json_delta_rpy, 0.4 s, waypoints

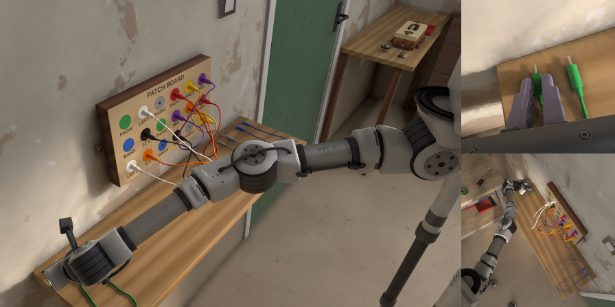R 936 360 856, 68 -23 -69, -33 -95 0, 10. Base. Camera 417 737 1608, 26 -75 -61, -93 -36 5

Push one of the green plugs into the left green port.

{"arm": {"position": {"x": -2.4, "y": 1.6, "z": 6.5}, "rotation": {"roll": 0.1, "pitch": 0.1, "yaw": 0.1}, "grip": 0.00}, "base": {"forward": 0.0, "left": -0.9, "turn_left": 0.0}}
